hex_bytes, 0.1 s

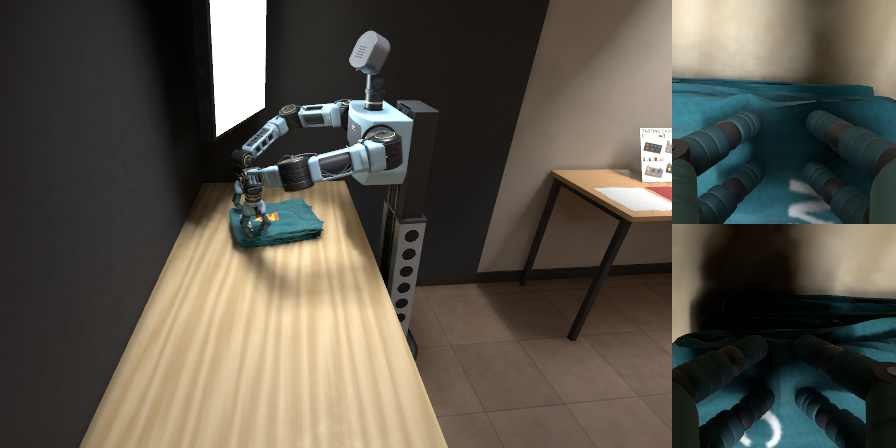R -355 719 1416, 0 100 0, 93 0 38, 15, tips 19 -17 129, 19 14 129, -19 15 129, -19 -14 129. L -280 719 1227, 0 100 0, -93 0 -38, 26, tips 19 21 131, 19 -21 131, -19 -21 131, -19 20 131. Base. Camera 778, 2 48 88, 100 -4 0

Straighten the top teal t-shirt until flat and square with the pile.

800800800800800800D668007F380F80080080080080E802800800800800800800800800800C0A800800800800800800800800800800800800800800800
